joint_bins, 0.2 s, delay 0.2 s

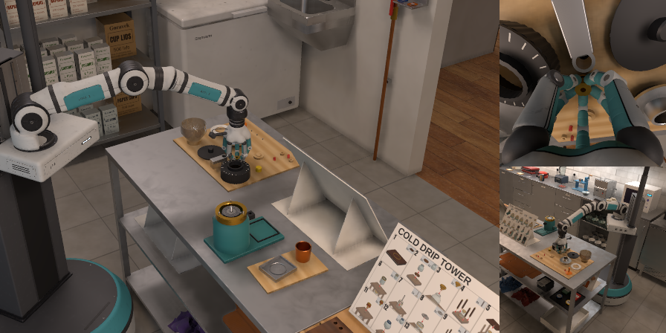R joints -45 71 45 0 64 -34, 577 512 808, 0 0 -100, 20 98 0, 20, tips 0 -17 146, 17 -6 146, 10 15 147, -10 15 146, -17 -5 146. Torso joints 662. Base. Camera 1499 -1420 2146, -34 77 -54, 91 41 1

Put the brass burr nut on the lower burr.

131 117 134 130 133 118 8 128 128 128 128 128 128 128 128 128 128 128 128 128 128 128 128 128 128 128
